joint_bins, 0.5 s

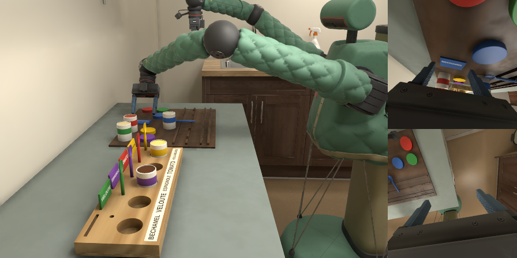R joints 133 46 -109 103 -59 97 -126, 703 -233 294, 0 0 -100, 0 -100 0, 110. L joints 113 12 -122 76 96 -101 -38, 904 85 47, 3 62 -79, -100 5 0, 78. Torso joints 476. Base. Camera 595 1368 429, 7 -94 -34, -100 -7 -1

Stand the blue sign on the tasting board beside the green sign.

128 128 128 128 128 128 128 255 127 130 128 129 126 129 128 182 128 128 128 128
